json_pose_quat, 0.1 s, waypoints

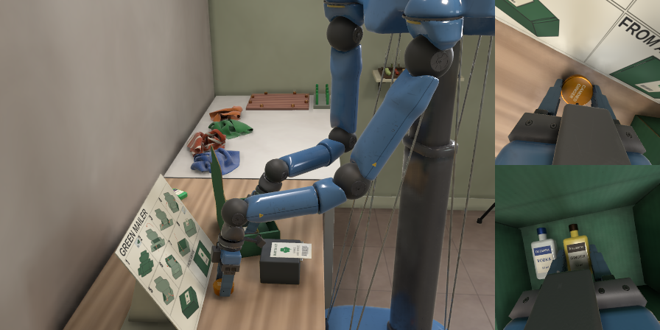R 471 -107 24, 46 -5 -88, -11 -99 0, 45. L 620 142 19, 21 -2 -98, -11 -99 0, 56. Base. Camera 881 1271 871, -27 -88 -39, -95 31 -4
{"right": {"position": [0.471, -0.107, 0.024], "rotation": [0.012, 0.969, -0.056, 0.240], "gripper": 0.045}, "left": {"position": [0.620, 0.142, 0.019], "rotation": [0.004, 0.993, -0.057, 0.104], "gripper": 0.056}, "base": [0.000, 0.000, 0.000]}

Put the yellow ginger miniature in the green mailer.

{"right": {"rotation": [0.013, 0.969, -0.056, 0.239], "gripper": 0.058}, "left": {"gripper": 0.051}}
